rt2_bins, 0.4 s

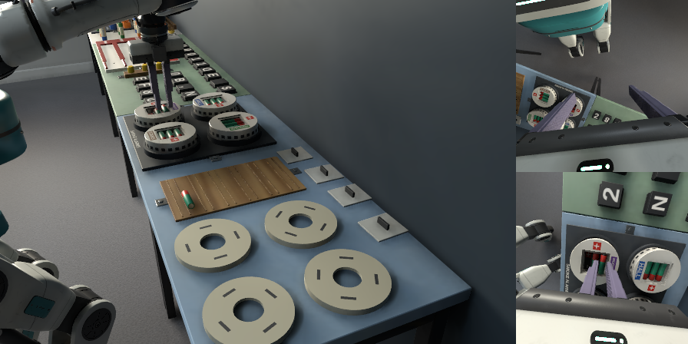R 493 -121 51, 0 0 -100, 86 -52 0, 19. L 328 89 285, 0 0 -100, 0 100 0, 128. Base. Camera -248 -979 483, 69 52 -51, 59 -81 -2

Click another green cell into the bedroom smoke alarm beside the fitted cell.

0 127 129 128 128 128 128 255 128 128 128 128 128 128 0 128 128 128
